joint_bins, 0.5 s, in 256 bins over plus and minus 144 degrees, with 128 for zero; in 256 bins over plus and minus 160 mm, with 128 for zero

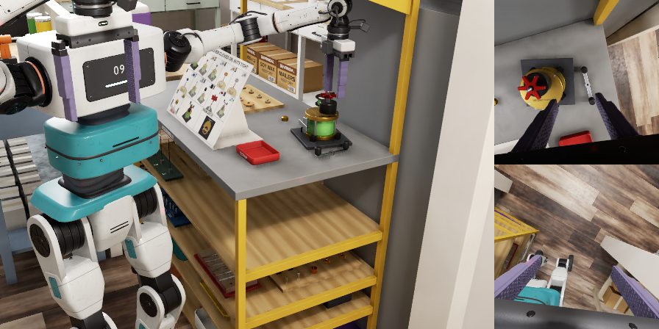R joints 130 42 -89 94 -56 115 -121, 385 -215 390, 0 0 -100, 0 -100 0, 128. L joints 51 92 -33 74 -94 107 -136, 327 661 201, 1 0 -100, 89 -46 1, 69. Torso joints 390. Base. Camera 1231 -768 727, -60 68 -43, 75 67 1

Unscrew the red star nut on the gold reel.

128 128 128 128 128 128 128 255 133 132 121 119 128 127 111 137 128 128 128 128
